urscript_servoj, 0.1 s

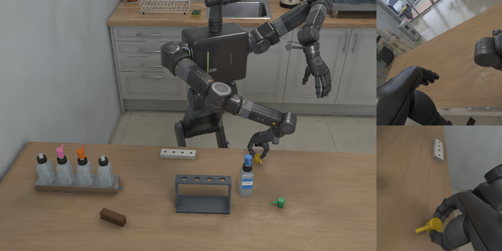R joints 77 -16 -100 38 94 -113 -168, 429 35 909, -1 0 -100, -72 -70 1, 21, tips 16 28 124, 24 65 125, 6 63 125, -10 41 58, -21 40 52. L joints -15 124 28 125 91 -55 58, 408 278 1186, 0 0 -100, -100 0 0, 96, tips 15 12 123, 21 -106 124, 4 -106 125, -13 -107 122, -28 -104 102. Torso joints 372. Base. Camera 1595 -671 2014, -78 26 -57, 33 94 -2
servoj([1.3381, -0.2825, -1.7470, 0.6584, 1.6462, -1.9658, -2.9380]) # right
rq_move(200) # right
set_thumb([0.016, 0.028, 0.124]) # right
set_index([0.024, 0.065, 0.125]) # right
set_middle([0.006, 0.063, 0.125]) # right
set_ring([-0.010, 0.041, 0.058]) # right
set_little([-0.021, 0.040, 0.052]) # right
servoj([-0.2677, 2.1690, 0.4836, 2.1892, 1.5800, -0.9519, 1.0178]) # left
rq_move(0) # left
set_thumb([0.015, 0.012, 0.123]) # left
set_index([0.021, -0.106, 0.124]) # left
set_middle([0.004, -0.106, 0.125]) # left
set_ring([-0.013, -0.107, 0.122]) # left
set_little([-0.028, -0.104, 0.102]) # left
set_torso([0.372])
set_base([0.000, 0.000, 0.0000])

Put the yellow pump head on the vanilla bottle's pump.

servoj([1.3738, -0.1906, -1.6892, 0.7962, 1.6867, -1.9913, -2.8157]) # right
rq_move(240) # right
set_thumb([0.016, 0.042, 0.120]) # right
set_index([0.023, 0.059, 0.124]) # right
set_middle([0.006, 0.057, 0.123]) # right
set_ring([-0.011, 0.041, 0.057]) # right
servoj([-0.2685, 2.1713, 0.4850, 2.1895, 1.5803, -0.9517, 1.0199]) # left
set_base([0.000, 0.000, 0.0002])
